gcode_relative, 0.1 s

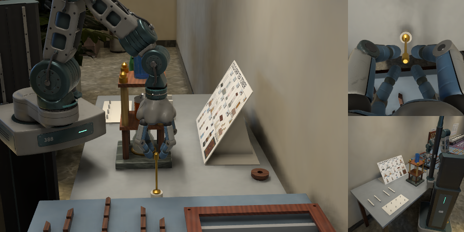R 419 204 888, 0 0 -100, 99 11 0, 32, tips 0 -25 158, 26 0 158, 0 26 158, -26 0 157. Base. Camera 1445 -501 1459, -75 56 -35, 60 80 0

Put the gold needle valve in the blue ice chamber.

G91 G1 X-0.1 Y0.1 Z-3.1 A0.0 B0.0 C0.0 S12.7
M100 (thumb) 0.0 3.9 0.1
M100 (index) -4.0 0.0 0.1
M100 (middle) 0.0 -4.0 0.1
M100 (ring) 3.9 0.0 0.6
